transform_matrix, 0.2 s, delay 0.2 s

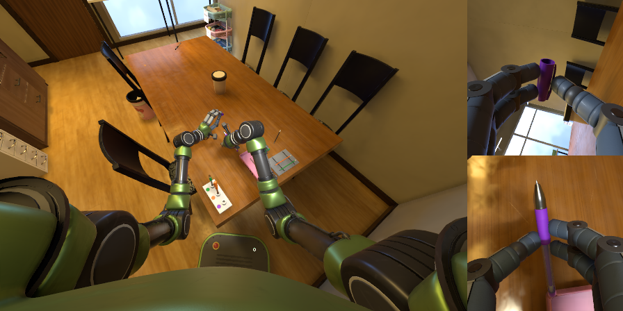R 608 74 109, 63 21 -75, 58 -77 27, 5, tips 0 -12 145, 12 10 146, -12 10 146. L 713 139 175, 82 -52 25, 20 -14 -97, 10, tips 0 15 146, 12 -13 147, -12 -13 147. Base. Camera 103 7 741, 54 5 -84, 9 -100 0
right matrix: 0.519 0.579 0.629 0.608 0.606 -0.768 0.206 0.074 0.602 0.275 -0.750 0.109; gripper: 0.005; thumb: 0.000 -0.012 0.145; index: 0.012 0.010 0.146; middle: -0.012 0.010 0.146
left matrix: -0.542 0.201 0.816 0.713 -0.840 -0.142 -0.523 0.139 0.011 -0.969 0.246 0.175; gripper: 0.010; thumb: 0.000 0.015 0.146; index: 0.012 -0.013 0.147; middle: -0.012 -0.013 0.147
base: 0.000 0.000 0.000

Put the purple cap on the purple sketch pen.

right matrix: 0.519 0.580 0.628 0.608 0.605 -0.768 0.208 0.074 0.603 0.272 -0.750 0.110; gripper: 0.000; thumb: 0.000 0.003 0.138; index: 0.012 -0.002 0.140; middle: -0.012 -0.002 0.141
left matrix: -0.529 0.509 0.678 0.659 -0.696 0.197 -0.691 0.144 -0.485 -0.838 0.250 0.160; gripper: 0.000; thumb: 0.000 0.009 0.144; index: 0.012 -0.008 0.146; middle: -0.012 -0.009 0.146
